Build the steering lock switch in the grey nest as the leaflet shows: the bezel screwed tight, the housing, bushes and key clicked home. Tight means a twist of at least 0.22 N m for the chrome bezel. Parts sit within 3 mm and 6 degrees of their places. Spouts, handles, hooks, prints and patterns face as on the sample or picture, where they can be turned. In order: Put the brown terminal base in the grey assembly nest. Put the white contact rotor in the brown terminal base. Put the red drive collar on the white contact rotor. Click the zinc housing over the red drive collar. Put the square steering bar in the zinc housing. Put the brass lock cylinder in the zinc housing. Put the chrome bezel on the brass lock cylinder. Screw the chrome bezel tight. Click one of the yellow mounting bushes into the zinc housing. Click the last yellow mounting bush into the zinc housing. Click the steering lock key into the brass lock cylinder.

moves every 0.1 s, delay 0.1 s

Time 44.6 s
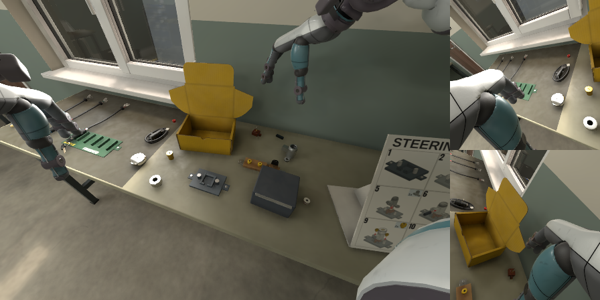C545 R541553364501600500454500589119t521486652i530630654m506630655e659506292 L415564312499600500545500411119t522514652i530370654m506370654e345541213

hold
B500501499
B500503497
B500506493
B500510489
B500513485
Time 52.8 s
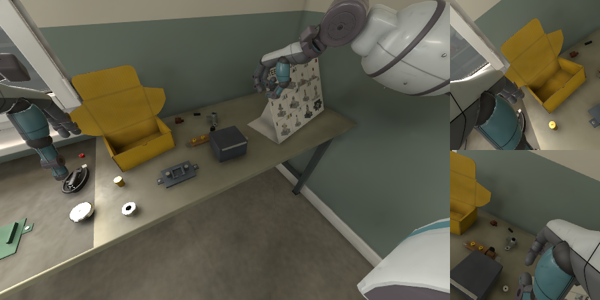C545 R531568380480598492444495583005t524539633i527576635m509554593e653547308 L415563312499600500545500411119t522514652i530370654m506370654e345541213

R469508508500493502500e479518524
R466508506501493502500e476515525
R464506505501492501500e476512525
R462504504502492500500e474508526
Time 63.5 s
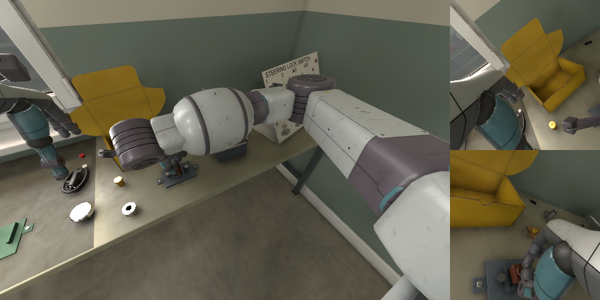C545 R460613339507600501517498599000t524550632i529564634m509556579e557556356 L415564312499600500545500411119t522514652i530370654m506370654e345541213

R500504500i501491495e494490501
R500505500e497491501
R500506500e498490501
R500506500e498490501
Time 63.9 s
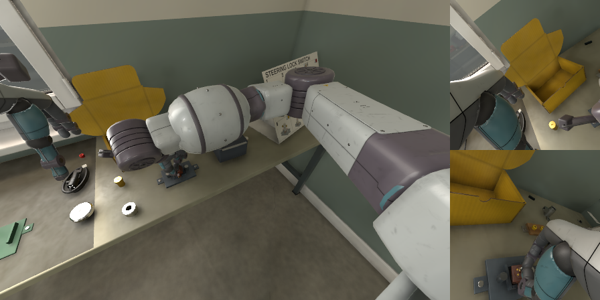C545 R460615339508600500518498598000t524550632i528564634m509556579e556552356 L415563312499600500545500411119t522514652i530370654m506370654e345541213

R499506500e498490501
R500500500i502491496e501501500
Re500507499
R500501500
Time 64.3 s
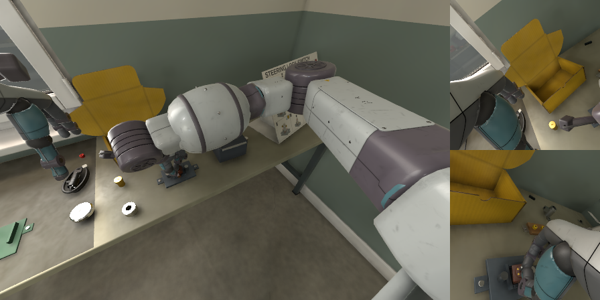C545 R460615339507600500518498598000t524550633i530563634m509556579e556551357 L415564312499600500545500411119t522514652i530370654m506370654e345541213

Rt502510495i500491495
hold
hold
R500500500t501510495i495494497
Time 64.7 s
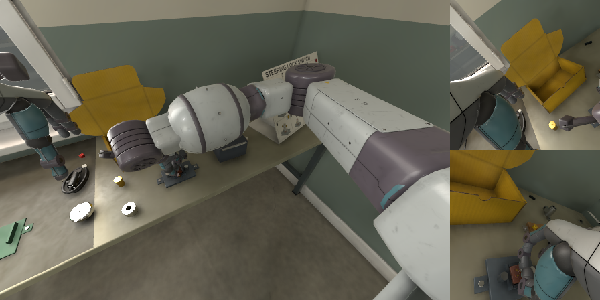C545 R460615339507600500518498598000t525550632i535561633m509556579e556551357 L415563312499600500545500411119t522514652i530370654m506370654e345541213

hold
hold
R500500500t502509496i501493496
Rt503509496m500500501
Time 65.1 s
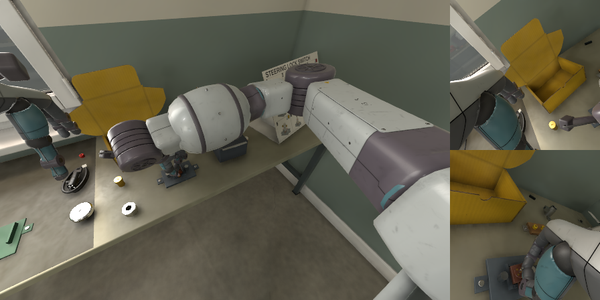C545 R460615339507600500518498598000t523550633i528563635m509556579e556551357 L415563312499600500545500411119t522514652i530370654m506370654e345541213

Rt502505497i501497497m500500502e499496500
R499500499t502497499i500506500m500497505e497491501
R499499499t501489501i498513501m500499511e498491501
Rt500488501i498513501m500501509
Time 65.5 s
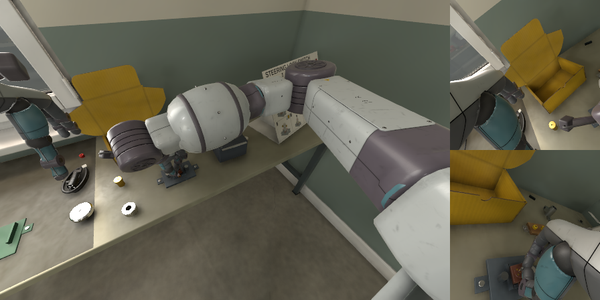C545 R460615339507600500518498598000t524546633i528570635m509553585e555548357 L415563312499600500545500411119t522514652i530370654m506370654e345541213

Rt500492501m500501508
Rm500500503
Rm500499502
Ri500499500
Rt500501500e499496500
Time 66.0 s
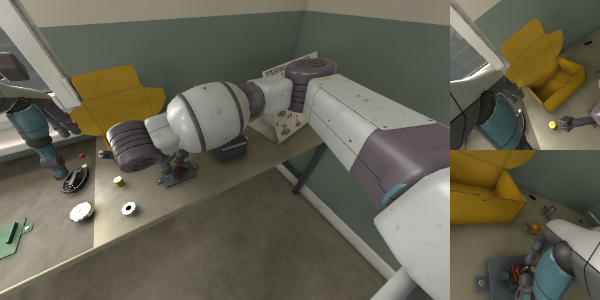C545 R460615339507600500518498598008t524538633i526578635m509554593e555548357 L415563312499600500545500411119t522514652i530370654m506370654e345541213

Re499490501
hold
hold
hold
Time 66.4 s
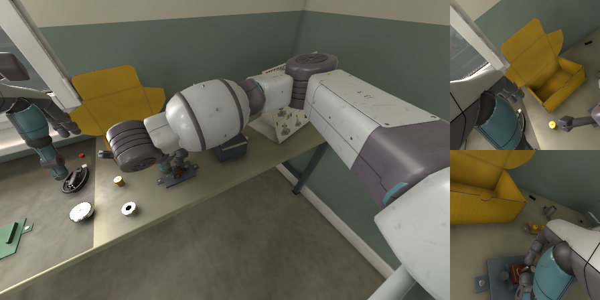C545 R460615339507600500518498598007t524539633i526577635m509554593e555546357 L415563312499600500545500411119t522514652i530370654m506370654e345541213

R501494500t500499500i500501500e499491500
R501487500t500496500i499504500e498482500
R501478501e499471500
R504475503500499500500e505465500
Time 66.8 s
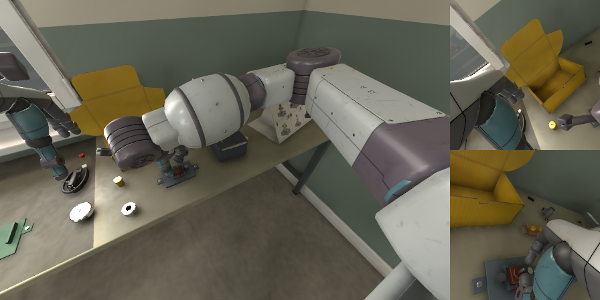C545 R460611339507600500518498598011t524536633i526581635m509554593e555539357 L415563312499600500545500411119t522514652i530370654m506370654e345541213

R518478513500495500500i500501500e528469499
R533485522500491501500e555480497
R544488529500489501500e570488493
R546487530500489501500e576492489
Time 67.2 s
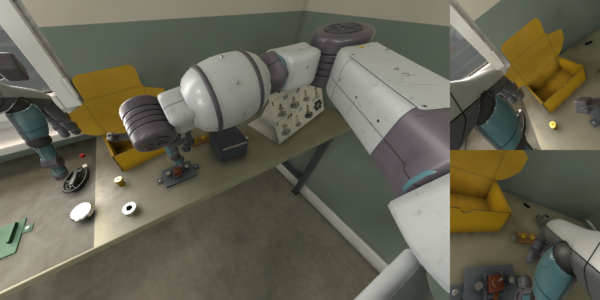C545 R471603346507600501507498600012t524535633i526582635m509554593e573530356 L415563312500600500545500411119t522514652i530370654m506370654e345541213

R545487530500489502500e576494483
R543487530500489502500e576496479
R544490530500488501500e573500474 Le501500502
R545494530500488501500e570504470
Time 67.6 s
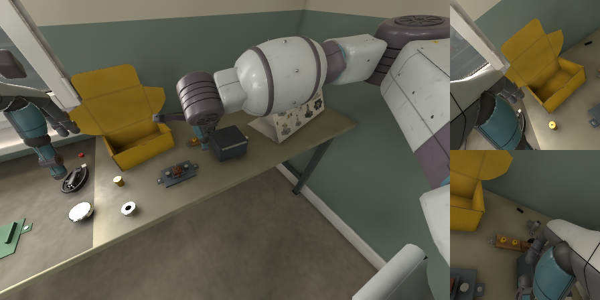C545 R489597358505600502491498600012t524535633i526582635m509554593e603527348 L415563312500600500545500411119t522514652i530370654m506370654e345541213

R546495531500489502500e567504466
R547499530500489502500e564509463 Le500501500
R545498531500489502500e560511461
R545498531500489502500e554509460
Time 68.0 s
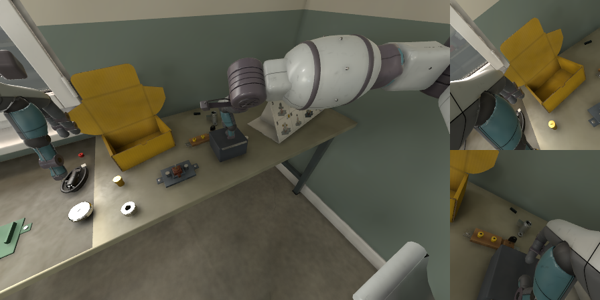C545 R508597371502600503475498597012t524535633i526582635m509554593e629531333 L415563312500600500545500411119t522514652i530370654m506370654e345541213

R545508529499489502500e546511462
R542513529500489502500e540512464
R531524524501490502500e527511474
R520535517502492502500
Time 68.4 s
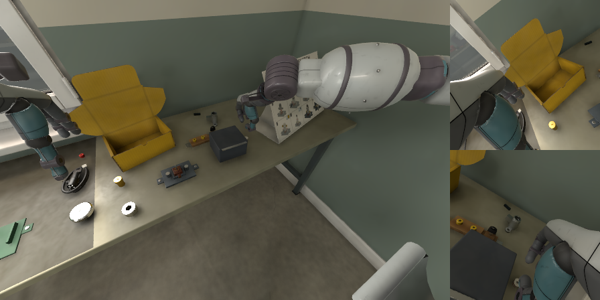C545 R524602383500600503460497592012t524535633i526582635m509554593e644535319 L415563312499600500545500411119t522514652i530370654m506370654e345541213

R509535509502494501500
R504527505501497501500
R500514501
R500505500
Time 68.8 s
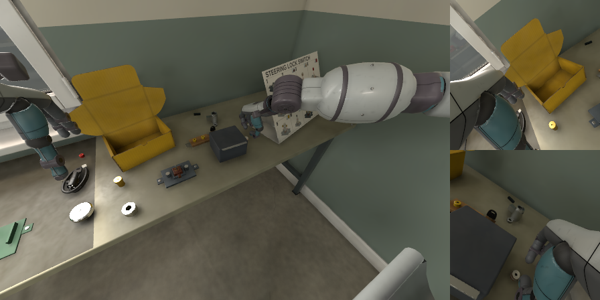C545 R527613385498600504455496589012t524535633i526582635m509554593e646538318 L415563312499600500545500411119t522514652i530370654m506370654e345541213

hold
hold
R498511504
R496521507
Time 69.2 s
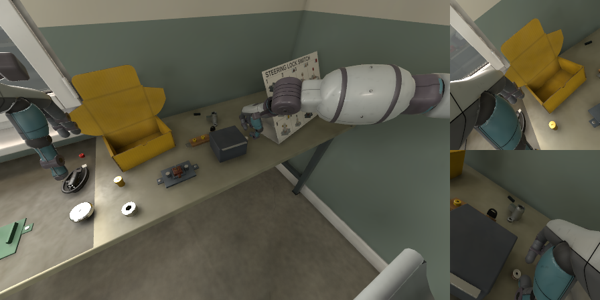C545 R527614386498600504455495589012t524535633i526582635m509554593e646538318 L415563312499600500545500411119t522514652i530370654m506370654e345541213

R497526506500499500500
R498521503
R500513501
hold
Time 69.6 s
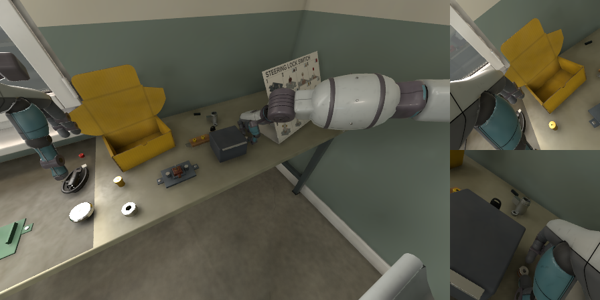C545 R526623387498600504454495589012t524535633i526582635m509554593e643540320 L415563312499600500545500411119t522514652i530370654m506370654e345541213

hold
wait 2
R500501500
R500503500
R499504500501501500500
